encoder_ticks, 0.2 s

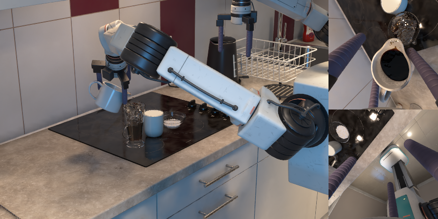R joints 110 52 104 100 40 158 165, 535 -254 1206, 0 0 -100, 0 -100 0, 116. L joints 129 32 51 83 -35 -56 116, 767 119 1107, 39 -38 -84, -82 28 -50, 101. Torso joints 716. Camera -484 1308 1655, 62 -71 -34, -75 -66 -1
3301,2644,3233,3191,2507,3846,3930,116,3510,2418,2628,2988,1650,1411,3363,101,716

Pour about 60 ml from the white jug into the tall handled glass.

3304,2643,3231,3190,2507,3848,3928,116,3458,2446,2689,2933,1737,1345,3338,89,715
